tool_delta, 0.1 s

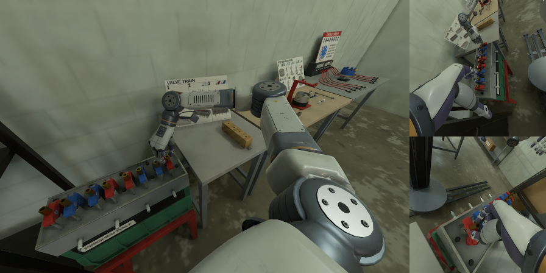R -152 425 371, 0 100 0, -49 0 -87, 13, tips 15 27 124, 15 66 125, 6 43 74, -10 40 66, -21 39 59. L -449 229 9, 0 100 1, -50 0 -87, 96, tips 15 12 123, 21 -106 124, 4 -106 125, -13 -107 122, -28 -104 102. Base. Head -40 40. Camera 549, 0 65 76, 100 0 0

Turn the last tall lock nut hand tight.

R500501500500500448499t500500500i500500500m500500500r500500499l500500500 L500501500500500500500 B500500500
